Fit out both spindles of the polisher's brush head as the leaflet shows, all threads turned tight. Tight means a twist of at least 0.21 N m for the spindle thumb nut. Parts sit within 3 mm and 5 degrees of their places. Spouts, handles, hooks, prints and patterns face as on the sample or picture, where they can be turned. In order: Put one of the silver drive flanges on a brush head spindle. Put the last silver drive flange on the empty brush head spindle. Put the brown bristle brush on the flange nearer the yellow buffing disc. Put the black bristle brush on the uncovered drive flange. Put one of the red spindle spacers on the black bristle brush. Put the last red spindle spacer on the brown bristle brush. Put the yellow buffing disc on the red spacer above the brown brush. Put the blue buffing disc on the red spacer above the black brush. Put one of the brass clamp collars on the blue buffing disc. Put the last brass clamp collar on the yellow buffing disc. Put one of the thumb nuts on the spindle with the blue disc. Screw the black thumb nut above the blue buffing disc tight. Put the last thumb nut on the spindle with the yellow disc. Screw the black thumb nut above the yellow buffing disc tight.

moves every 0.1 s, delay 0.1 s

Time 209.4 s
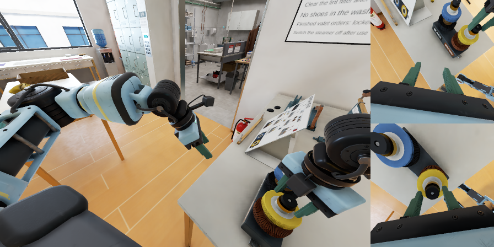C537 R567586279500600500525500403048e622517226 L520573315557582500501499400054e412536318

R500486499
R500473496500500500518
R500465486
R502465474
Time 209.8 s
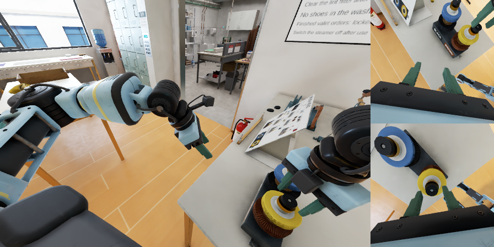C537 R567580279500600500524500403055e622515224 L520573315557582500501499400054e412536318

R509474462e512491464
R515485456e516497456
R515492461e515505461
R512495471e512510472
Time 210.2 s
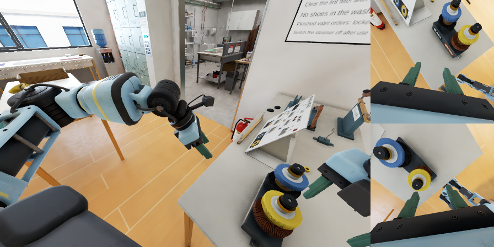C537 R571568264500600501524501403066e627511210 L520573315557582500501499400054e412536318

R507498483e508511485
R504499492e505509494
hold
hold
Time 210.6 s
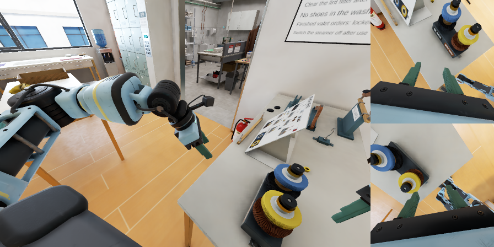C537 R574567256500600500525500403066e631515202 L520573315557582500501499400054e412536318

hold
hold
hold
hold
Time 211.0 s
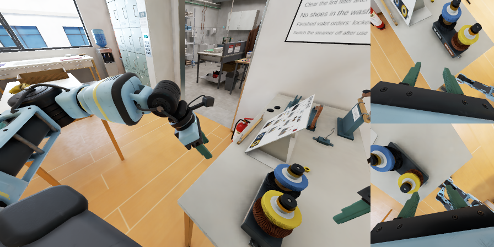C537 R575567255500600500525500403066e631516202 L520574315557582500501499400054e412536318

hold
hold
hold
hold
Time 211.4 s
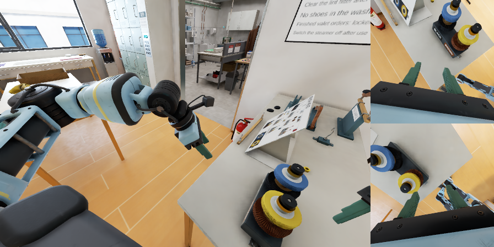C537 R574567256500600500525500403066e631516202 L520574315557582500501499400054e412536318

done
